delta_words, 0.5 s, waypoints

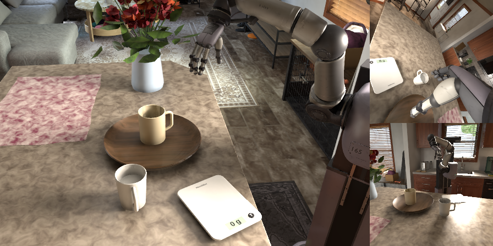R 71 402 928, -1 100 0, -62 -1 -78, 81, tips 13 -10 103, 18 89 104, 3 90 105, -11 90 102. Camera 789, 0 54 84, 100 -1 0

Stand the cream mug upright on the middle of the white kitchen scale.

R left 187 down 33 near 22 tipnear 16 cw 7 tipleft 28
